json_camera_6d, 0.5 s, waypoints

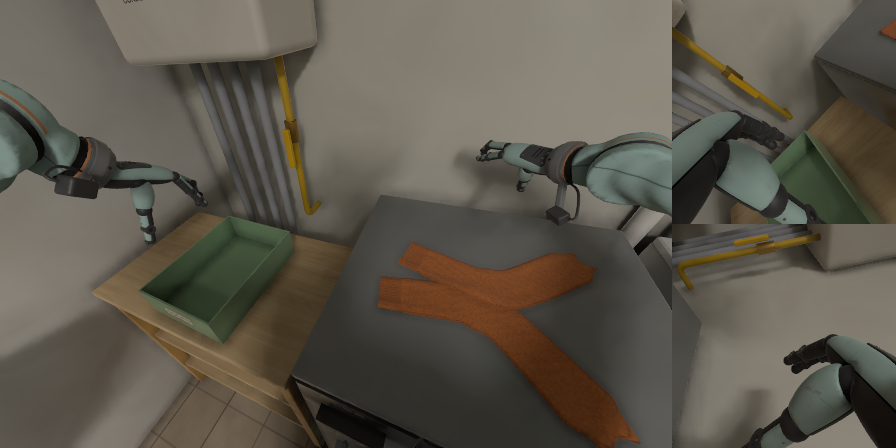R 340 -108 519, 19 13 97, -66 -71 23, 81, tips 13 -10 103, 18 89 104, 3 90 105. L -256 -10 407, 8 77 63, -39 61 -69, 81, tips 13 10 103, 18 -89 104, 3 -90 105. Base. Head 24 28. Camera 1305, -8 -77 -63
{"right": {"position": [0.340, -0.108, 0.519], "rotation": [-0.721, 0.691, 0.051, -0.665, -0.712, 0.227], "gripper": 0.081, "thumb": [0.013, -0.010, 0.103], "index": [0.018, 0.089, 0.104], "middle": [0.003, 0.090, 0.105]}, "left": {"position": [-0.256, -0.010, 0.407], "rotation": [0.916, 0.190, -0.354, -0.393, 0.608, -0.690], "gripper": 0.081, "thumb": [0.013, 0.010, 0.103], "index": [0.018, -0.089, 0.104], "middle": [0.003, -0.090, 0.105]}, "base": [0.000, 0.000, 0.000], "head": [0.413, 0.492]}

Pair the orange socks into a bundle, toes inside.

{"right": {"position": [0.428, -0.046, 0.503], "rotation": [-0.900, 0.419, -0.118, -0.390, -0.654, 0.648], "gripper": 0.081, "thumb": [0.013, -0.010, 0.103], "index": [0.018, 0.089, 0.104], "middle": [0.003, 0.090, 0.105]}, "left": {"position": [-0.256, -0.010, 0.407], "rotation": [0.916, 0.189, -0.355, -0.393, 0.608, -0.690], "gripper": 0.081, "thumb": [0.013, 0.010, 0.103], "index": [0.018, -0.089, 0.104], "middle": [0.003, -0.090, 0.105]}, "base": [0.000, 0.000, 0.000], "head": [0.413, 0.492]}
